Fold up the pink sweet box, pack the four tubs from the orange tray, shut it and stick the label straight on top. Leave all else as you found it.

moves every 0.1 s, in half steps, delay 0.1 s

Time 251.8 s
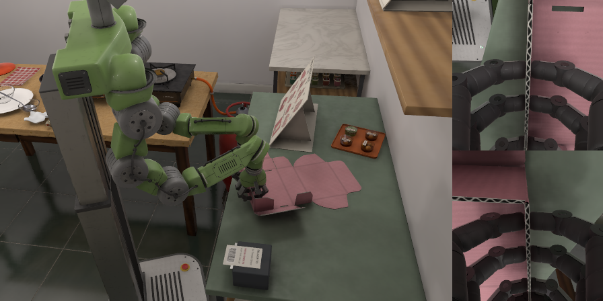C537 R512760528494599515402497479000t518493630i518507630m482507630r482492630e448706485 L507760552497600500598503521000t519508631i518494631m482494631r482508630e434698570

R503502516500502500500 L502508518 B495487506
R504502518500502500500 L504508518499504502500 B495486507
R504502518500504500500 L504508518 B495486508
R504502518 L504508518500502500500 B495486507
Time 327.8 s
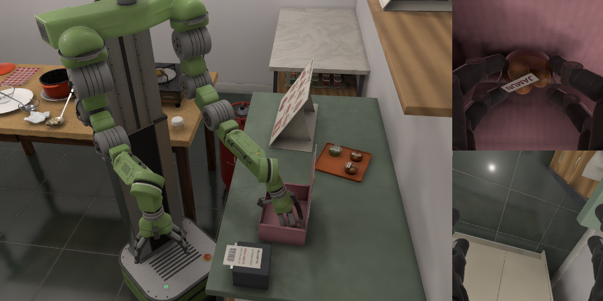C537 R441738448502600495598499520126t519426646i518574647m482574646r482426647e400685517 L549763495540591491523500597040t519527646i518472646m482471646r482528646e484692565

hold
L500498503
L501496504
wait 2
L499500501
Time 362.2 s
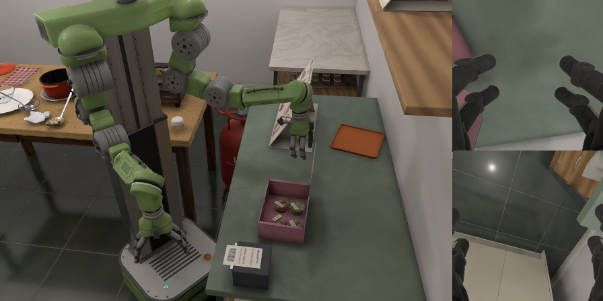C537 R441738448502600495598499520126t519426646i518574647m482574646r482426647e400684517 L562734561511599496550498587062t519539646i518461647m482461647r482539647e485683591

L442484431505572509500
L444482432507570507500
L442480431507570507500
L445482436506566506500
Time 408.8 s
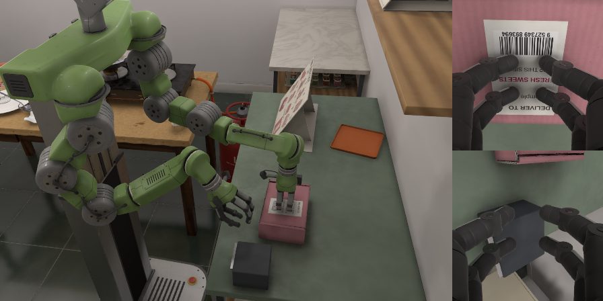C537 R504731473556582487579442481023t519480646i518520646m482520647r482480646e398704465 L542748504501600500523500597019t519518646i518483646m482484646r482517645e474680540

L482484505m500497501
L459488510r500500501
L455506512m500499500r500499500
L475522508m500501500r500499499
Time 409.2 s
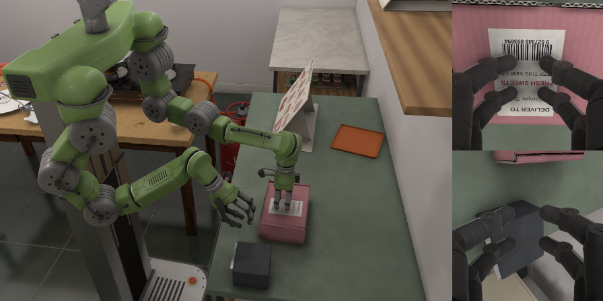C537 R505731473556582487580443481023t519480646i518520646m482520647r482480646e398704465 L538746505500600500523500597021t519518647i518482647m482482647r482519647e470680542

L494524503m500501500
hold
L500502500
L500478500
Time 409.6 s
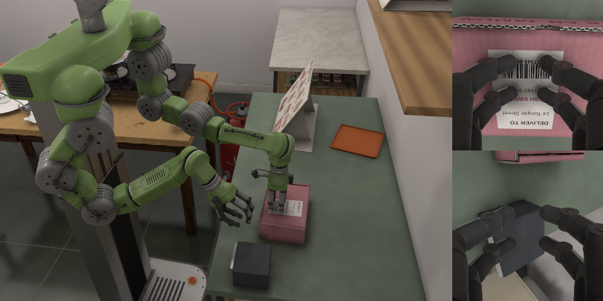C537 R504731473556582487579442481023t519480646i518520646m482520647r482480646e398704465 L535748505501600500523500597020t519518647i518482647m482482646r482519646e468682543

L504450514496500503500
L505428534490500503500
L508432557488500502500
L515450577488500498500
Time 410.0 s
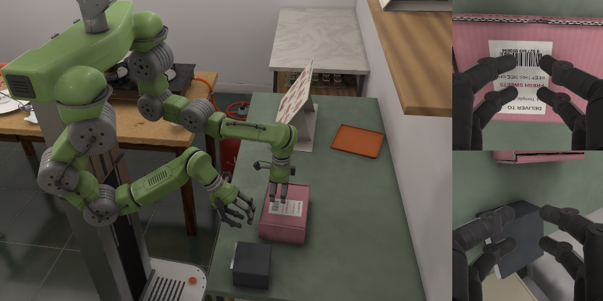C537 R505731473556582487580443481023t519480646i518520646m482520647r482480646e398704465 L536739508499600496523504597021t519518647i518482647m482482647r482518646e467678545

Re502498500 L523466592487498494500e492516542
Re502496500 L526478597489498492500e492524544
L527484601489498492500
L527482601489498492500
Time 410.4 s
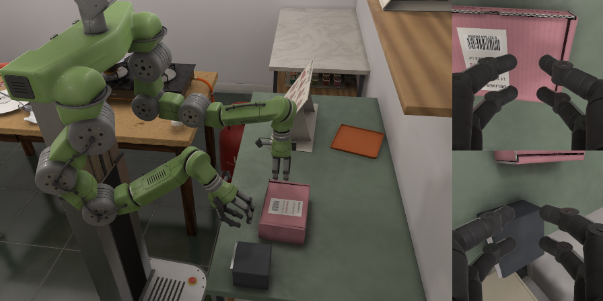C537 R504731473556582487580443481023t519480646i518520646m482520647r482480646e398704465 L541730527504599487523512597021t519518647i518482647m482482647r482518646e465680554

L527482601489498492500
L526480599488498490500
L518484572493498491500
L507494531497500496500
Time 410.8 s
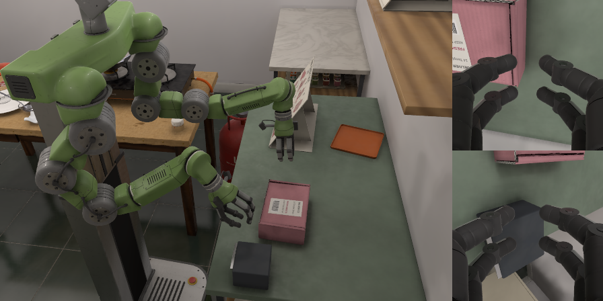C537 R504731473556582487580443481023t519480646i518520646m482520647r482480646e398703465 L547727549510597477523520595021t519518647i518482647m482482647r482518646e465680563

hold
hold
hold
hold
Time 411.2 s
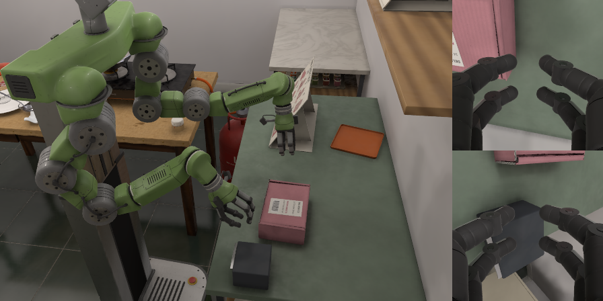C537 R504731473556582487580443481023t519480646i518520646m482520647r482480646e398703465 L548726553512596476523521595021t519518647i518482647m482482647r482518646e465680565

hold
hold
L498498500
R498500500
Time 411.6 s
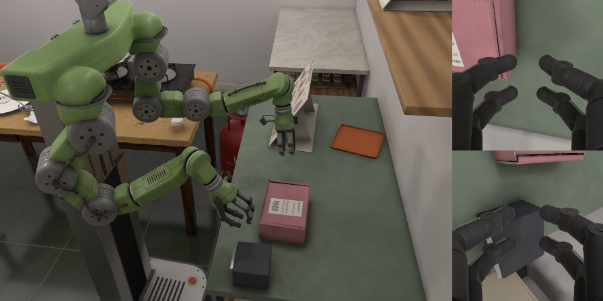C537 R504731473556582487580442481023t519480646i518520646m482520647r482480646e398703465 L548726553512596476523521595021t519518647i518482647m482482647r482518646e465680565

hold
hold
hold
hold
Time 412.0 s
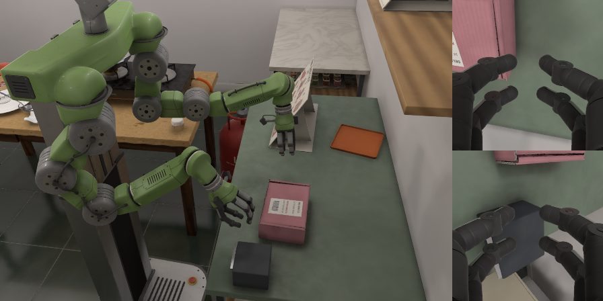C537 R504731473556582487580443481023t519480646i518520646m482520647r482480646e398703465 L548726553512596476523521595021t519518647i518482647m482482647r482518646e465680565

hold
hold
hold
hold
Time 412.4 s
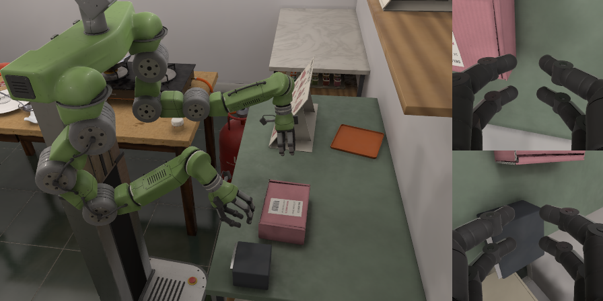C537 R504731473556582487580443481023t519480646i518520646m482520647r482480646e398703465 L548726553512596476523521595021t519518647i518482647m482482647r482518646e465680565

done
